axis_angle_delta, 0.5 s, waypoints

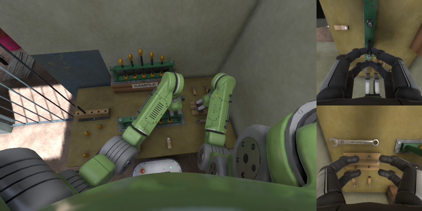R 407 -320 117, -1 0 -100, -3 100 0, 41, tips 19 -28 131, 18 29 131, -18 28 131, -18 -28 131. L 391 -130 185, 0 -15 -99, 100 0 0, 5, tips 18 11 146, 18 -10 146, -18 -5 145, -18 5 145. Base. Camera 94 -9 883, 43 -5 -90, -11 -99 0

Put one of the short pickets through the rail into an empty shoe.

right position: 0.0 0.0 0.0; gripper: 4.1; thumb: 0.0 0.0 0.0; index: 0.0 0.0 0.0; middle: 0.0 0.0 0.0; ring: 0.0 0.0 0.0
left position: 0.0 0.0 -2.2; rotation: -0.54 -0.81 0.24 0.1; gripper: 0.0; thumb: 0.0 -1.6 -0.8; index: 0.0 2.5 -1.4; middle: 0.0 2.2 -1.3; ring: 0.0 -2.2 -1.3
base: 0.0 0.0 0.0
